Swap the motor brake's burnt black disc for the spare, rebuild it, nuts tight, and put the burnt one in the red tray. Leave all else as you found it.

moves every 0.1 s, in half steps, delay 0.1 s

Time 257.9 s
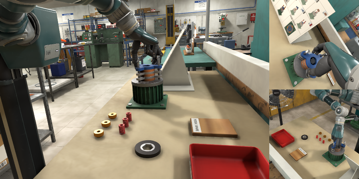C516 R510526430500600500592500540060t515509625i524584626m507585625r490543556l478542551e456469344

Rt500496500i500504500m500505500r500498506l500499504
R499494504t500499500m499500500r500499504l500499503
R499472504t500501500m499497500r500499507l501500505
R499446502r500499505
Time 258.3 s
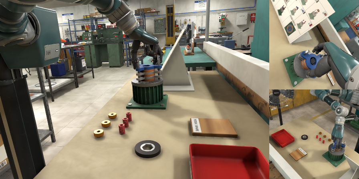C516 R510524430500600500592500540067t515505625i524587626m506588625r490541562l478539556e456468344

R497428501m500499500r500499503l501500504
R496430499t500502500i499498500m500497500r500500502
R491444484t500508500i499492500m500492500r500500501
R484462462t500511500i500488500m500488500
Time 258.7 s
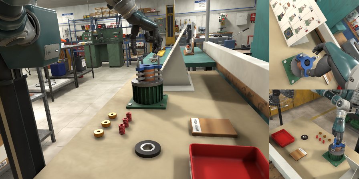C516 R509511429500600500592500540061t515508625i524584626m506584626r490540566l479539559e453463343

R473482433t500511500i500489500m500488500e434512451
R467494414t500510500i500488500m500488500e417524441
R461502406t500510500i500494500m500495500e407538439
R461504406500502500500t500503500i500494500m500495500e401544444
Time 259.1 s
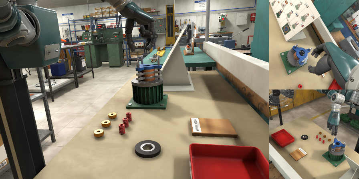C516 R503508412500600500592500540033t515522625i524570626m506570626r490540566l479539559e438468332

R459506405t500504500e398546453
R460506403t500504499i500497499m500497499
R462514404499500502500t501516496i499492498m500492497r500500498l500500498
R463524406t500501500i500501500m501500500r499500500l500499500
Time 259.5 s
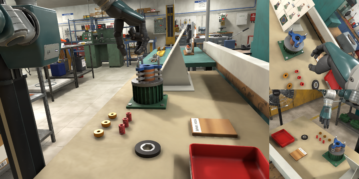C516 R496510392501600500592499539020t515529623i523565625m506565624r490540566l479539559e417477324

R466544416m500502501r500500501l500500501
R468560427r500500501l500500501
R474580442i500501500
R481590457m500501500
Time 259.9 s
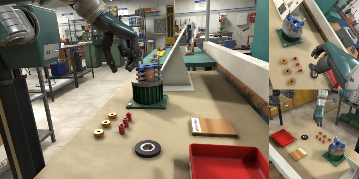C516 R490522376500600500592500539025t515527624i524567625m506567625r490540566l479539560e400487322

R487600472
R491600484
R492594493e486510504
R494580498e497508503
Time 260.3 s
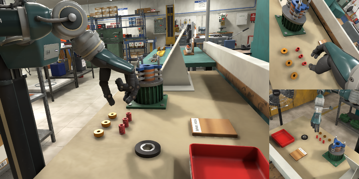C516 R488540372500600500592500539026t515526624i523567625m506567625r490540566l479539560e395489322

R498548499498502499500
R499518502
R499504504
hold
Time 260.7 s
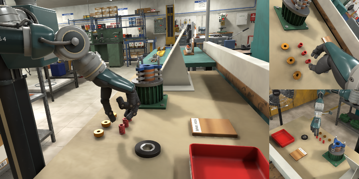C516 R488549371500600500592500539026t515526624i523567625m506567625r490540566l479539560e395489322

hold
hold
R499518502
R499536502t500503500i500498500m500497500
R499540502t500505500i500493500m500492500
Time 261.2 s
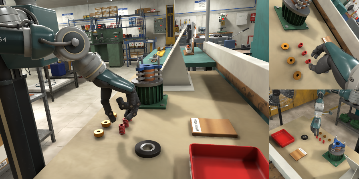C516 R488552371500600500592500539026t515526624i523567625m506567625r490540566l479539560e396489322

R499530502t500505500i500490500
R497518501t500505500i500496500m500495500
Rt500504500i500496500m500496500
Rt500501500i500499500m500499500
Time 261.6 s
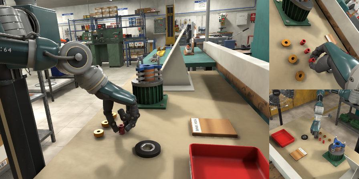C516 R488558371500600500592500539013t515532625i524560625m506560625r490540566l479539560e397489322

Rt500504499i499496499m500498499r500500499l500500499
Rt501509497i499495498m500496498r500500497l501500497
Rt501512496i499494498m500495497
Rr500500497l501501497
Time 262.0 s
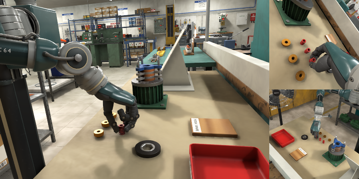C516 R488558371500600500592500538009t515534624i524558625m506558625r490540564l479539557e397489322

Rt501511497i499493498m500494498r500500497
R499492502t501511497i499492498r500500497l500500498
R499462502r500500497l500500498
R499428502t501513496l500500498
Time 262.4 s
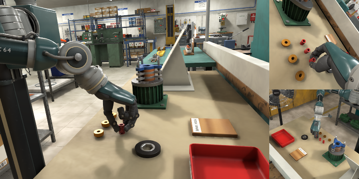C516 R488555371500600500592500538009t515534624i524557626m506557625r490540560l479540554e396489322

R501402503r500501497l500501498
R501390504i498493497l500501498
R502384507r500501498l500501498
R505384510502500501500r500501499
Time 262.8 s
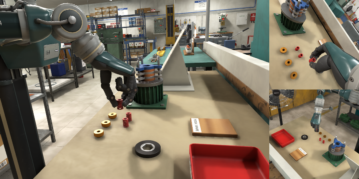C516 R488533371500600500592500539008t515534624i524557625m506558625r490541557l478541552e395489322

R517394529
R529406551
R542426572r499501499
R552446586e600448510
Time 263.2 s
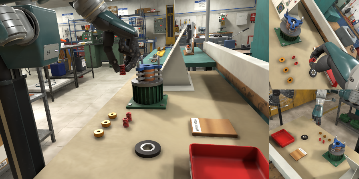C516 R494514380500600500592500539008t515534624i524557625m506558625r490542557l478541551e408483322

R557466597e604442518
R556476598e604444529
R556488600e604452537
R556492600
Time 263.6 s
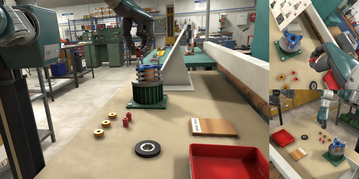C516 R506509400499600500592501539008t515534624i524557625m506558625r490542556l478541551e431471328

R556496600
R556496598t502514495m499494497r500501499l500501500
R552496593
R544496579499500497500e567476556
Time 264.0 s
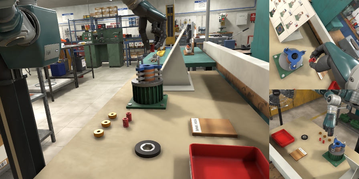C516 R517508420499600500592501539008t515534624i524558625m506557625r490543556l478542551e451464341

R525498549
R509498522
hold
hold
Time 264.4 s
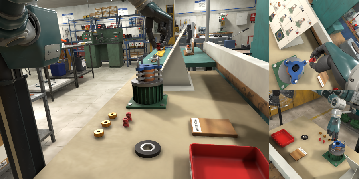C516 R521508426500600500592500539008t515534624i524558625m506557625r490543556l478542551e456462346

hold
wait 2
R498514506
R499526508
R500524506
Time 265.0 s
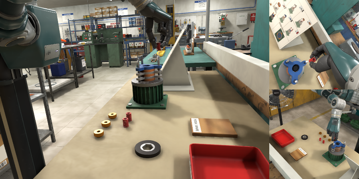C516 R521509427500600500592500539008t515534624i524558625m506557625r490543556l478542551e457463346

R499512504
hold
Rt502512496i498491497
R497500501
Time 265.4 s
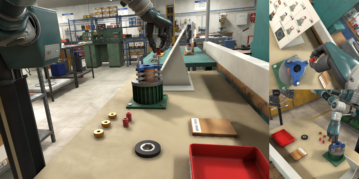C516 R521512427500600500592500539008t515534624i524558625m506557625r490543556l478542551e457464346

hold
hold
hold
R497512503
R497526503
